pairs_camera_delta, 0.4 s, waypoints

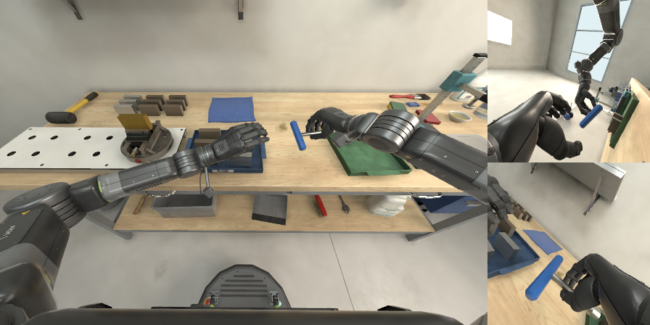R 230 -101 550, -17 29 94, -33 -92 23, 9, tips 16 35 124, 20 59 125, 5 57 125, -12 55 122, -28 56 110. L 43 -60 507, 78 -22 59, -50 34 79, 60, tips 14 -9 124, 21 -84 125, 4 -85 125, -13 -84 122, -27 -87 109. Camera 463, 0 -65 -76

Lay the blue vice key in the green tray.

R: position x=+148 y=+11 z=+8 rotation rx=-10.0 ry=+13.0 rz=+14.4 grip=-9 thumb thumb_x=-1 thumb_y=+16 thumb_z=-6 index index_x=+0 index_y=-9 index_z=-3 middle middle_x=+0 middle_y=-3 middle_z=-1 ring ring_x=+0 ring_y=-2 ring_z=-1 little little_x=+0 little_y=+1 little_z=+0 | L: position x=+0 y=+0 z=+0 rotation rx=+0.0 ry=+0.0 rz=+0.1 thumb thumb_x=+0 thumb_y=+0 thumb_z=+0 index index_x=+0 index_y=-1 index_z=+0 middle middle_x=+0 middle_y=+0 middle_z=+0 ring ring_x=+0 ring_y=+0 ring_z=+0 little little_x=+0 little_y=+1 little_z=+0
